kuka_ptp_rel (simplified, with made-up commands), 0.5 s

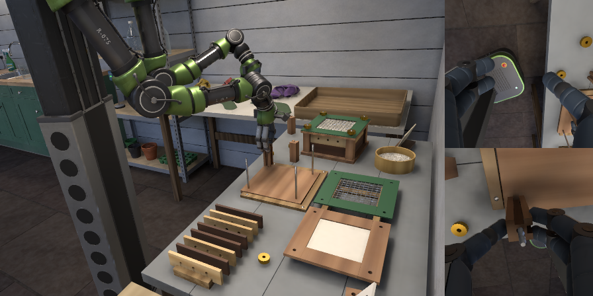R joints -39 18 71 20 -59 143, 482 143 93, -2 -8 -100, -33 -94 8, 20, tips 0 -18 144, 12 19 146, -12 19 146. L joints 39 -5 118 37 -94 121, 404 401 204, 0 0 -100, 88 -47 0, 53, tips 0 36 145, 12 -35 147, -12 -35 147. Torso joints 816. Base. Camera 586 -904 565, -23 89 -40, 97 20 -10

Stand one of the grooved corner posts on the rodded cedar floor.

R: PTP_REL {A1 0.01, A2 0.17, A3 -0.55, A4 0.10, A5 0.36, A6 -0.17}
R: GRIP(23.0)
R: SET_thumb({thumb_x 0.0, thumb_y -28.7, thumb_z 11.8})
R: SET_index({index_x 0.0, index_y 26.1, index_z 11.3})
R: SET_middle({middle_x 0.0, middle_y 26.1, middle_z 11.3})
L: GRIP(53.6)
